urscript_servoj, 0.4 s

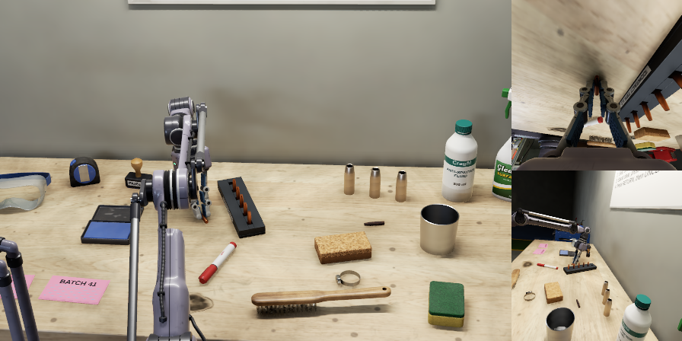R joints -9 63 97 -7 106 156, 595 64 21, -26 -16 -95, 52 -85 0, 8. Camera -910 -271 1045, 85 12 -52, 11 -99 -4
servoj([-0.1546, 1.1067, 1.6849, -0.1255, 1.8571, 2.7266])
rq_move(235)

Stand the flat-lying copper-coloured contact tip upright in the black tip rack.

servoj([-0.1628, 1.1098, 1.6560, -0.1481, 1.8550, 2.6439])
rq_move(255)
